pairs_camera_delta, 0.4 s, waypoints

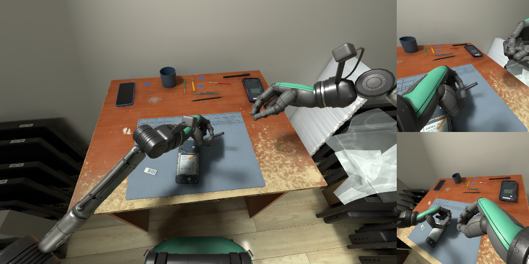R 155 -50 443, -73 59 34, -21 -67 71, 0, tips 15 37 124, 20 50 123, 4 49 122, -9 33 67, -19 34 62. L 47 17 528, 71 45 55, -6 81 -58, 0, tips 18 -36 106, 19 -53 108, 7 -44 67, -10 -42 60, -21 -40 55. Base. Head 0 44. Camera 1258, 0 -60 -80

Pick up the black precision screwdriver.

R: position x=+0 y=+0 z=+0 rotation rx=+0.2 ry=+0.3 rz=+0.2 grip=+1 thumb thumb_x=+0 thumb_y=+1 thumb_z=+0 index index_x=+0 index_y=+0 index_z=-1 middle middle_x=+0 middle_y=-1 middle_z=-1 ring ring_x=+0 ring_y=+0 ring_z=-1 little little_x=+1 little_y=+0 little_z=+0 | L: position x=-3 y=-7 z=-2 rotation rx=-1.5 ry=+4.1 rz=-7.5 grip=+1 thumb thumb_x=+0 thumb_y=-2 thumb_z=-1 index index_x=+1 index_y=+3 index_z=-1 middle middle_x=+0 middle_y=+0 middle_z=+0 ring ring_x=+0 ring_y=+0 ring_z=+0 little little_x=+0 little_y=+0 little_z=+0 | base forward=+0 left=+0 turn_left=+0.0 | head pan=+0.1 tilt=+0.0
